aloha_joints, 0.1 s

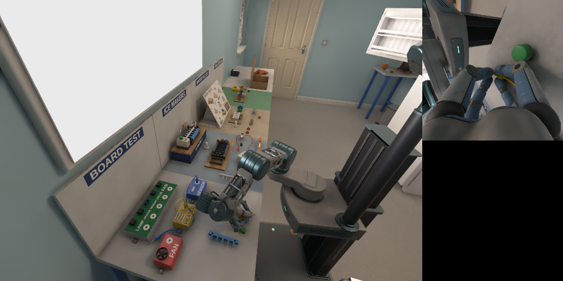R joints 23 -74 63 70 80 111 -16, 361 149 25, -70 -31 -64, 70 -46 -54, 11, tips 0 -11 158, 19 0 157, 0 19 157, -13 0 158. Torso joints 542. Base. Camera 482 713 824, 8 -82 -57, -99 -11 2
[0.402, -1.297, 1.103, 1.224, 1.403, 1.936, -0.288, 0.07, 0.000, -0.011, 0.158, 0.019, 0.000, 0.157, 0.000, 0.019, 0.157, -0.013, 0.000, 0.158, 0.542, 0.000, 0.000, 0.000]

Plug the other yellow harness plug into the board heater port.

[0.405, -1.298, 1.109, 1.220, 1.406, 1.934, -0.290, 0.04, 0.000, -0.005, 0.158, 0.021, 0.000, 0.158, 0.000, 0.020, 0.157, -0.007, 0.000, 0.157, 0.541, 0.000, 0.000, 0.000]
